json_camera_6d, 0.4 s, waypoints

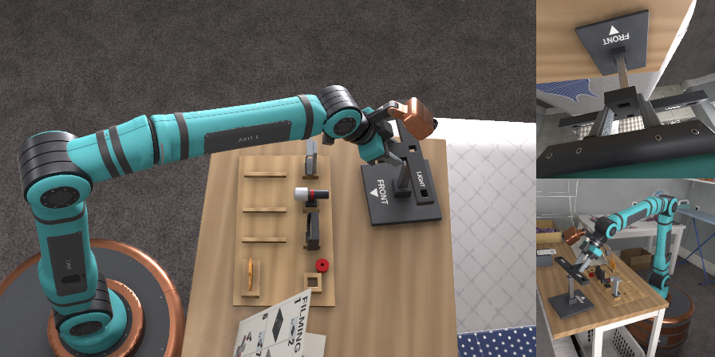R 278 -58 1527, 64 33 69, -11 -85 51, 40. Camera 1482, -2 -51 -86
{"arm": {"position": [0.278, -0.058, 1.527], "rotation": [-0.761, 0.401, 0.509, -0.110, -0.854, 0.508], "gripper": 0.040}}

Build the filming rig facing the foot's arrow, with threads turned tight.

{"arm": {"position": [0.279, -0.053, 1.535], "rotation": [-0.760, 0.402, 0.511, -0.110, -0.854, 0.508], "gripper": 0.030}}
